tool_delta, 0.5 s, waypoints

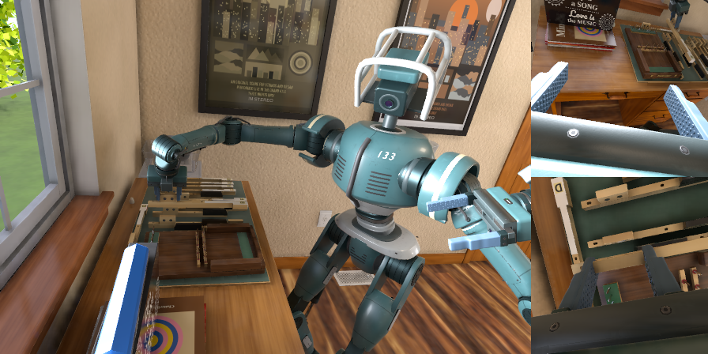R -256 483 913, -9 91 41, 98 1 20, 51. L 370 273 519, -90 41 15, 12 -9 99, 110. Base. Camera 631, 4 39 92, 99 -11 0

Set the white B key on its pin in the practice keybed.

R449507486500500498489 L500500500 B500500500
